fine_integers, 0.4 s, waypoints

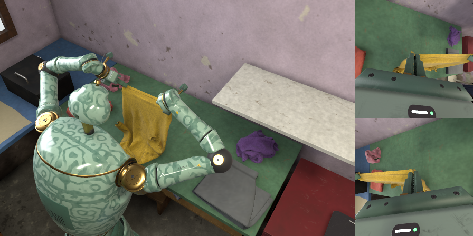R 477 -141 304, 53 35 -77, 20 -94 -29, 3. L 477 133 303, 53 -36 -77, -21 -93 29, 4. Base. Camera -351 -742 1296, 57 39 -72, 56 -83 0
47689,-14110,30448,-26704,-1596,-8294,314,47684,13293,30313,26655,-1638,8243,380,0,0,0

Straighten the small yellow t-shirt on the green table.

44494,-14032,35455,-26008,-1933,-9086,507,44297,13215,35299,26013,-1881,9076,514,0,-4,-4
